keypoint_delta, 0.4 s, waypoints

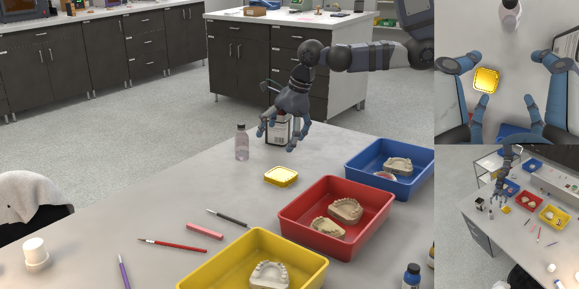R 160 494 1139, -29 95 12, 92 24 29, 115, tips 0 -66 146, 65 0 147, 0 65 147, -66 0 147. Camera 600, -2 41 91, 100 5 0

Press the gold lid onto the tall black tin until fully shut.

R478535450554527420505491532t500501500i500500500m500501500r500500500
